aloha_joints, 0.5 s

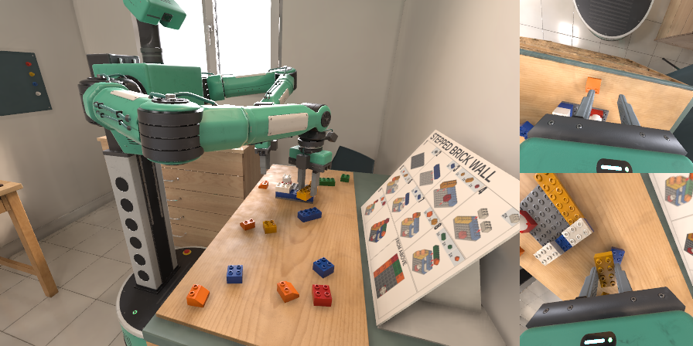R joints 87 32 -91 92 -93 87 -5, 627 -133 91, 0 0 -100, 91 -42 0, 31. L joints 97 25 -107 119 89 -75 95, 448 45 73, 1 0 -100, -3 100 0, 44. Torso joints 629. Base. Camera 690 -795 406, -28 89 -37, 96 30 -1
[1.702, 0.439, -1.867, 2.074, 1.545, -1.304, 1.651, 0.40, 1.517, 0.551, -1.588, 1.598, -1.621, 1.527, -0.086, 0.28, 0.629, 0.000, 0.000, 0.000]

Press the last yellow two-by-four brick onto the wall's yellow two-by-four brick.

[1.701, 0.438, -1.867, 2.072, 1.547, -1.305, 1.649, 0.40, 1.530, 0.297, -1.593, 1.464, -1.611, 1.524, -0.316, 0.00, 0.629, 0.000, 0.000, 0.000]
